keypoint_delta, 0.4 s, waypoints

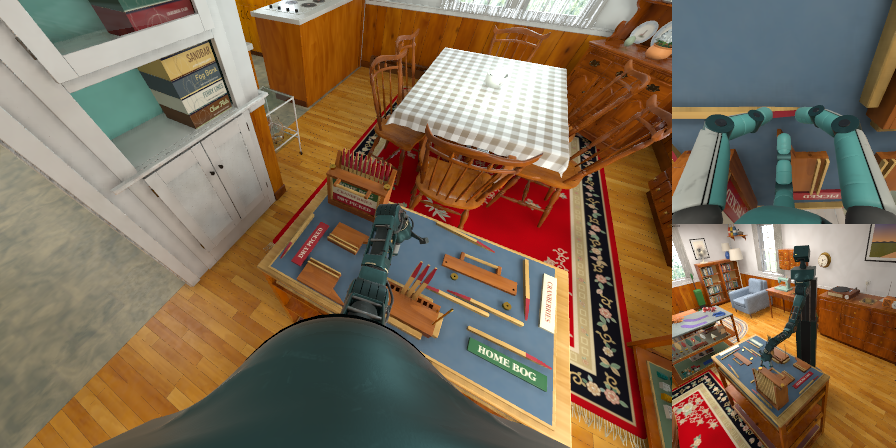R 205 764 459, -5 100 3, -89 -3 -46, 32, tips 0 -25 153, 21 12 153, -21 12 153. Base. Camera 1679, 0 81 59, 100 0 0

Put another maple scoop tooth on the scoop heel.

R500532500504499502496499498t500499500i501500500m499500500 B500500500
